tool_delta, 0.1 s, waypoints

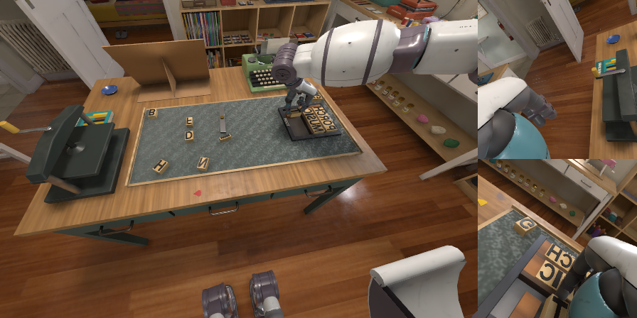R 257 482 578, -1 100 1, 98 0 22, 28, tips 21 25 153, 22 90 155, 9 56 78. L -598 168 15, -1 100 0, 67 0 -75, 119, tips 22 14 152, 30 -130 154, 6 -130 154. Base. Camera 563, 0 84 54, 100 0 0

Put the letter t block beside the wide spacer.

R495505503500498506484t501511498i501489498m500499501 L500500500500500500500 B500500500
